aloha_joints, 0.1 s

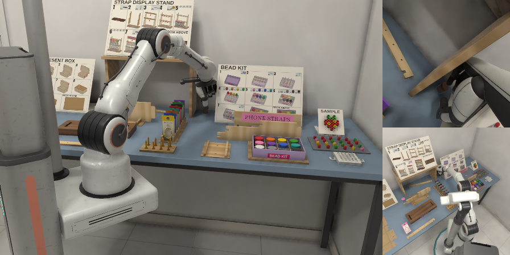R joints -26 42 73 37 29 -78, 763 432 58, 25 7 -96, 49 85 19, 23, tips 24 36 155, 24 97 156, 9 62 105, -14 57 94, -30 55 85. Torso joints 401. Base. Camera -269 -928 543, 54 77 -34, 82 -57 1
[-0.453, 0.738, 1.266, 0.652, 0.502, -1.366, 0.17, 0.024, 0.036, 0.155, 0.024, 0.097, 0.156, 0.009, 0.062, 0.105, -0.014, 0.057, 0.094, -0.030, 0.055, 0.085, 0.401, 0.000, 0.000, 0.000]

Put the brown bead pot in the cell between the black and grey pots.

[-0.462, 0.755, 1.239, 0.585, 0.498, -1.300, 0.16, 0.024, 0.036, 0.155, 0.024, 0.097, 0.156, 0.009, 0.062, 0.105, -0.014, 0.057, 0.093, -0.030, 0.056, 0.085, 0.401, 0.000, 0.000, 0.000]
